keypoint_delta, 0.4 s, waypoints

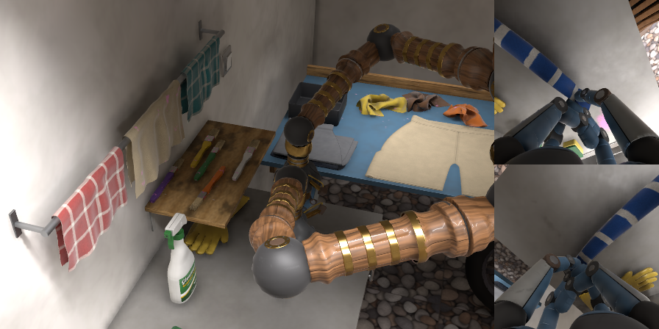R 131 1189 1391, 1 100 0, -99 1 16, 0, tips 0 -2 172, -27 0 110, 0 16 181, 15 0 140. L 95 1189 1166, 0 100 -1, 99 0 -16, 1, tips 0 8 176, -27 0 110, 0 -13 180, 12 0 140. Base. Camera 2206, -1 59 81, 100 1 0

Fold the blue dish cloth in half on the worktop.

R503465488500499498501499500t500501500i501500503m500489494r506500490 L496464489497499500506499500t500494496i501500504m500507496r506500489 B500500500
